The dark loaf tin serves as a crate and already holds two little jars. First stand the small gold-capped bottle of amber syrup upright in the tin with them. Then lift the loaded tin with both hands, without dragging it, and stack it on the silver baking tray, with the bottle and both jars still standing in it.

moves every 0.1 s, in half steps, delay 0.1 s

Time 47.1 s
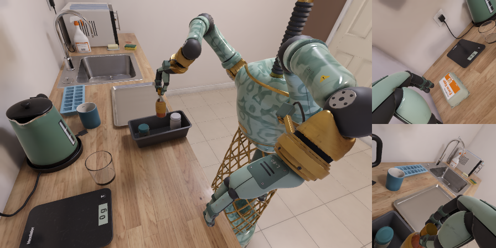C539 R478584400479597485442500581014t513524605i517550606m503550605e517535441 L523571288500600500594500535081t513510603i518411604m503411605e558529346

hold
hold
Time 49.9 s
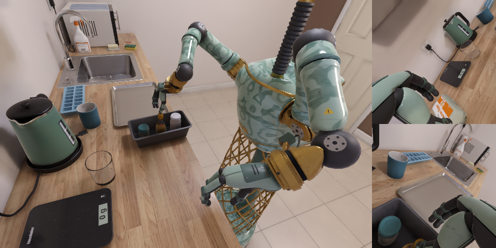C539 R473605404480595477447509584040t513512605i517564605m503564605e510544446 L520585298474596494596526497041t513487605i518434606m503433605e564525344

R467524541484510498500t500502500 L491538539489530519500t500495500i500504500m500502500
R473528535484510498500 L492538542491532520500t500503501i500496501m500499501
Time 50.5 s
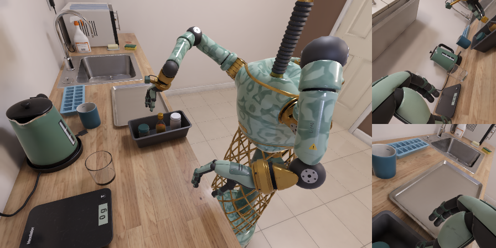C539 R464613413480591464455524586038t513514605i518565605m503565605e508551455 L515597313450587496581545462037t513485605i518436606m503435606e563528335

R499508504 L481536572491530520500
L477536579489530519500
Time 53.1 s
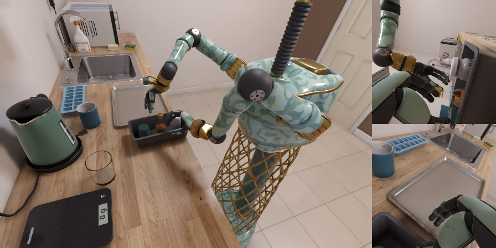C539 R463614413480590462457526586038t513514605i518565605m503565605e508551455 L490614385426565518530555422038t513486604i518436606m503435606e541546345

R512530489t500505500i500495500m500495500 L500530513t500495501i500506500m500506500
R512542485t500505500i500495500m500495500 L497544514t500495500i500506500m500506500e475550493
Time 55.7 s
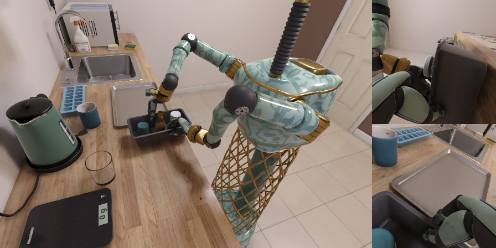C539 R465623410480590462457526586000t513532604i518542605m502542605e506554452 L488623389426565517530554421000t513467604i517458604m505455605e536555345

L504494499
hold
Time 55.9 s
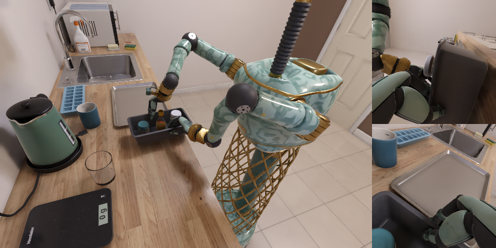C539 R465623410480590462457526586000t513533604i518542605m502542605e506554451 L489623389426565517530554421000t513467604i517458604m507456605e537555345

hold
R504482499 L504480499
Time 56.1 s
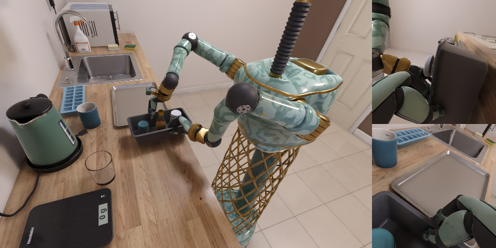C539 R465623409480590462457526586000t513533604i518542605m502542605e506554451 L488623389426565517530554422000t513467604i517458604m507456605e537555345

R503464503 L503462503
R494450517500502500500 L492450516
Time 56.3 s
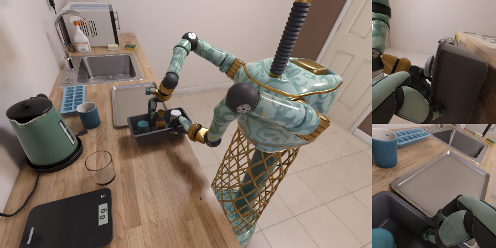C539 R465620410480590462457526586000t513532604i518542605m502542605e507553452 L488620389426565517530554422000t513467604i517458604m508456605e538552345

R479444535 L477446534500502500500t506471484i499518490m497511494
R461460558500502500500e508508532 L459462558500504500500e495506509
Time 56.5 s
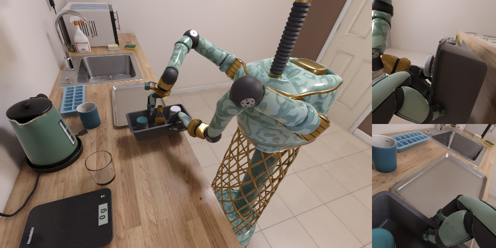C539 R463615412480590462457526586000t513532604i518542605m502542605e509551456 L486615392427566517530554421000t512467604i517458604m508456605e540548347

R446484576502504501500e503522535 L444482576501504503500e478544503
R439498583502504501500 L436494579501504503500e470564508
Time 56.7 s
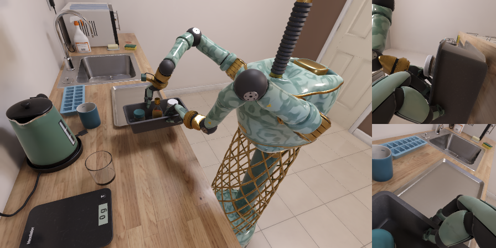C539 R458611419479590462458527587000t513533604i518542605m502543605e509553460 L481612399427566518529554421000t513467604i517458604m508456605e538551348

R441502583500504500500i497479489m503488493 L437496578502506501500e468576519
R444504582499504502500 L439500576t507471483m497511493e472586531
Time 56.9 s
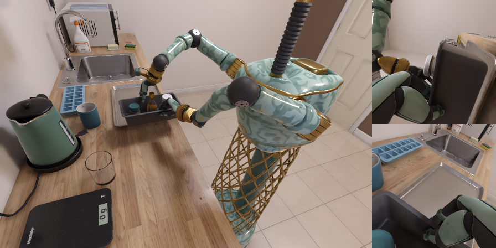C539 R450612429479590463460527587000t513533604i518542605m502543605e510555463 L473612408427566519527554420000t513467604i517458604m508456605e535558350

R450510576501504503500 L445506572503504503500e481596542
R467530558501504503500 L462526554503504503500e488608540
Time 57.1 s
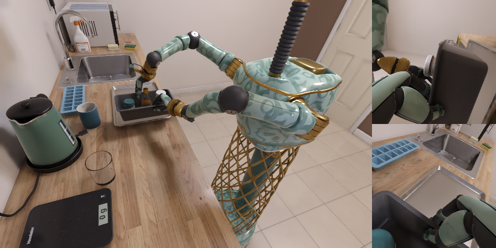C539 R443613438479590463461527588000t513533604i518542606m502543605e510558465 L466613417428566521526554420000t513467604i517459604m503456605e533567354

R483552536 L478546533i499517491m502508496
R495552513502502501500 L494548511e506590525
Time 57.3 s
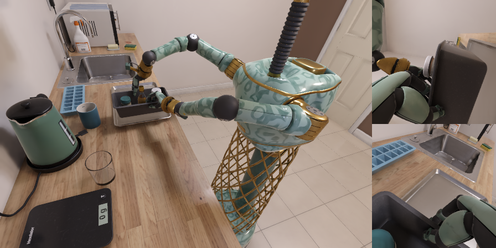C539 R439617444478590463462527588000t513533604i518542606m502543605e509561465 L461617423428566522525554420000t512468604i517459604m501456605e532578358

R504540499 L506536500e510564514
R508526494 L510520495e509548512
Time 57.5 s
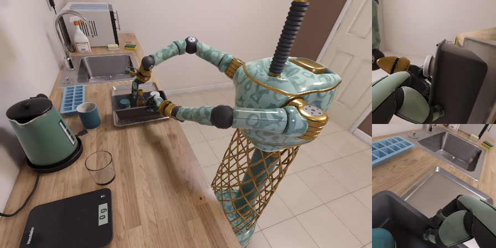C539 R438623445478590463462527589000t513533604i518543606m501543605e508563464 L460623424428566522525555420000t513468603i517459604m502455605e533584358

R510516497t503531482 L513510498e505536515
R511508498 Le505522510
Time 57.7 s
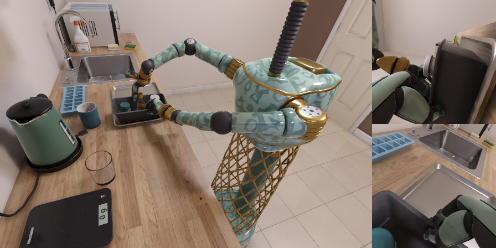C539 R438625445477590464462526589000t513533604i518543606m502543605e507563464 L459626423428565522525555420000t513468603i517459604m503455605e534588359

L515498501t507471484i499517490m501510494
hold
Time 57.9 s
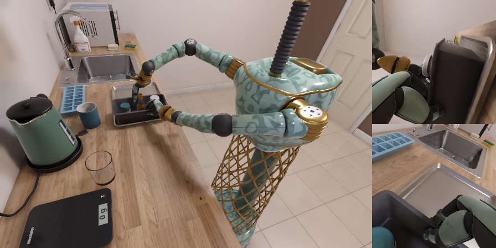C539 R439626445477590464462526589000t513533604i518543606m502543605e507564464 L460626423427565522525555420000t512467603i517459604m502455605e534588359

hold
R504502495t501524488i498483492m503490494 L509498499500500500500t506478490i499513493m503508496
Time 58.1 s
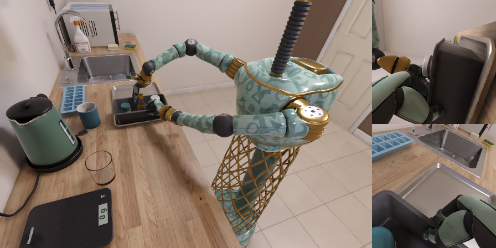C539 R439626445477590464462526589000t513533604i518543606m502543605e507564464 L460626423427565522525555420000t511467603i517459604m500455605e534589359

Rt500509497i499494498m501497498 Lt502492497i500505498m501503499
Rt500499500i500501500m500501500 Lt500501500i500499500m500499500
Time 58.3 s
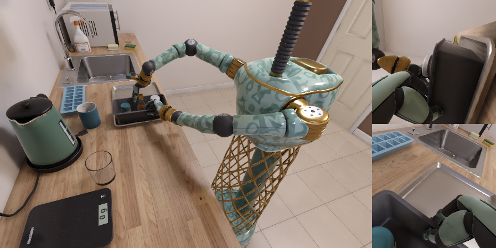C539 R439626445477590464462526589000t513533604i518543606m501543605e507564463 L460626423427565522525555420000t511467603i517459604m501454605e534589359

R506498496t500498500i500502500m500502500 L511494500t500502500i500498500m499498500
R504486499t500497500i500503500m500503500 L512482496t501503500i500497500m500497500
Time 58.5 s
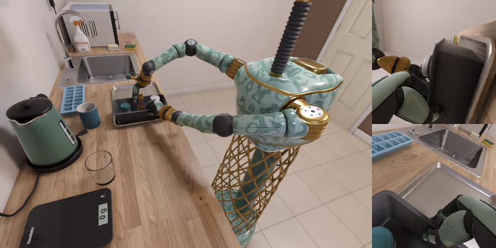C539 R438626445477590464462526589001t513531605i518545606m501544605e507564463 L460626423428565522525555420001t510469603i518458605m501453606e534588359

R505470504t500497500i500503500m500504500 L515466493t501503500i499496500m500496500
R507448509t500489499i500513499m500513500 L520444484t502512501i500485501m500488500
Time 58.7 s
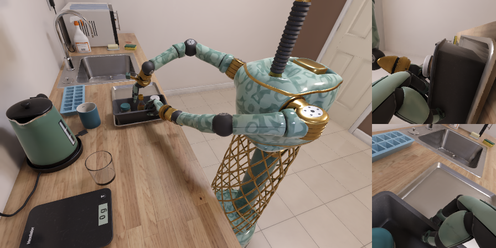C539 R438624446478590463462527589005t512528605i518545606m501545605e507563464 L460624423428565522525555420005t511471604i518456604m501452606e533584358

R511430510t500480498i500524497m500518500 L527428478t502514501i500485501m501488500
R525420507t500478499i500525497m501520501 L535420472t501511500i500488501
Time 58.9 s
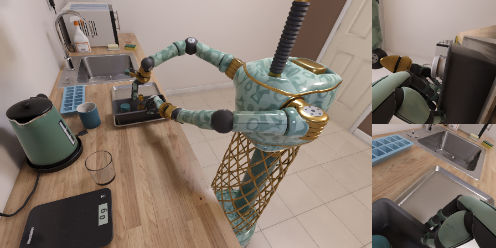C539 R438618447478590463462526589016t512523604i518551607m501552605e509560465 L461618421427565522525555420019t512478604i517449605m501446606e532575354

R540422501t500487500i500517498m502515500 L540420470t500503500i500494500m502496500
R546430495t500496500i500506500m502509500e521484520 L540426471t500499500
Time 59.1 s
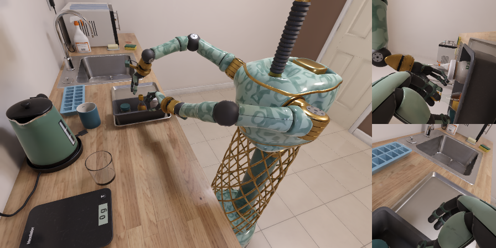C539 R441609447477590464462526589045t512509604i518569605m502565605e512556468 L465610418427565522525555420032t513485604i517441605m502440606e533565350

R545440492i500500501e518486515 L539436473t500497500
R534454493t500501500e513486507 L531454479m501500500
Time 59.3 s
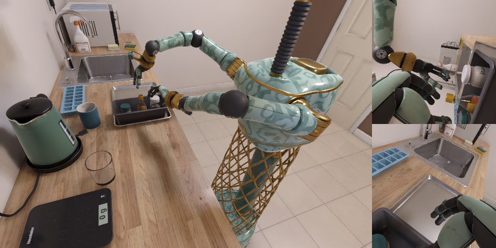C539 R446602447477590464462526589051t512507604i518572605m503570605e515554471 L469602415427565522525555420032t513484604i517440605m503439606e536557346

R525468494 L520468486
R514484496 L512484491
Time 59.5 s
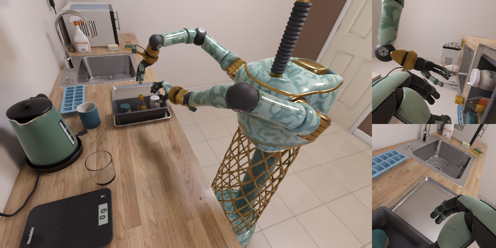C539 R449597446477590464462526589050t512508604i518571605m503571605e516553472 L472597413427565522525555420030t513482604i517440605m503439606e537553345

hold
hold
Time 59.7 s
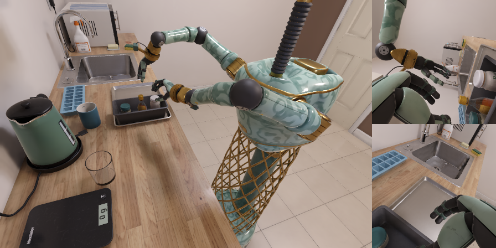C539 R450596446477590464462526589050t512508604i518571605m503571605e517553472 L472596412427565522525555420030t513482604i517440605m503439606e538553344

hold
hold
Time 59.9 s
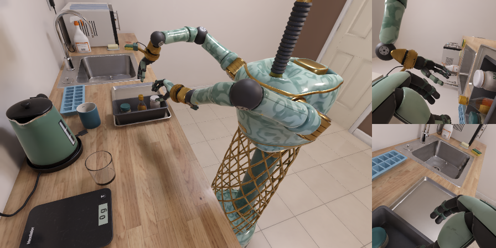C539 R449596446478590464462526589050t512508604i518571605m503571605e517553472 L472596412427565522525555420030t513482604i517440605m503439606e538553344

L504498499
R507498498
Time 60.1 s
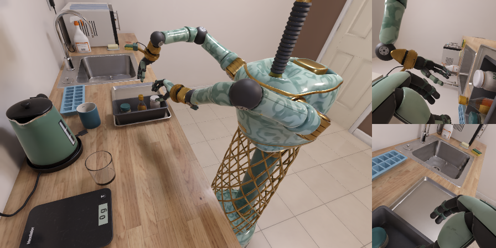C539 R450596446477590464462526589050t512508604i518571605m503571605e517553472 L472596413427565522525555420030t513482604i517440605m503439606e538552345

R508498496
hold
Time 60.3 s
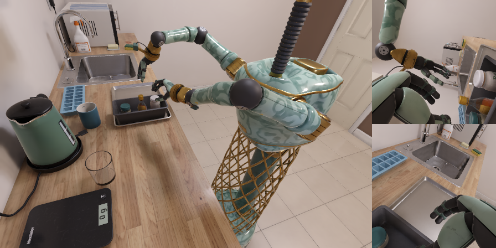C539 R450596446477590464462526589050t512508604i518571605m503571605e517553472 L472596413427565522525555420030t513482604i517440605m503439606e538552345

hold
hold
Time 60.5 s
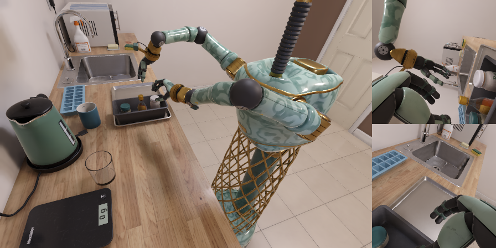C539 R450596446477590464462526589050t512508604i518571605m503571605e517553472 L472596413427565522525555420030t513482604i517440605m503439606e538553345

hold
hold
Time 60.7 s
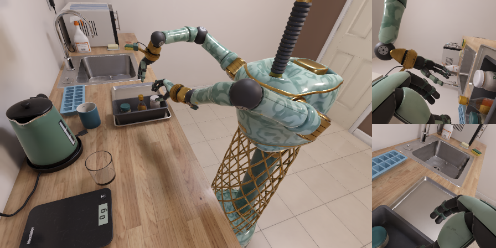C539 R450596446477590464462526589050t512508604i518571605m503571605e517553472 L472596413427565522525555420030t513482604i517440605m503439606e538553345

hold
hold
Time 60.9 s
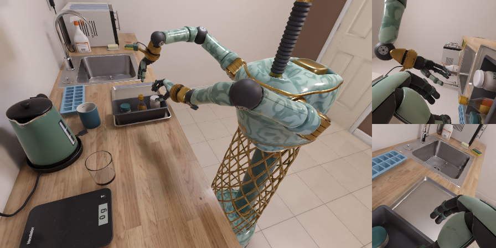C539 R450596446477590464462526589050t512508604i518571605m503571605e517553472 L472596413427565522525555420030t513482604i517440605m503439606e538553345

hold
hold
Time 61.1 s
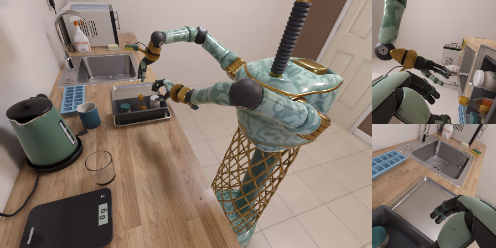C539 R450596446477590464462526589050t512508604i518571605m503571605e517553472 L472596413427565522525555420030t513482604i517440605m503439606e538553345

done
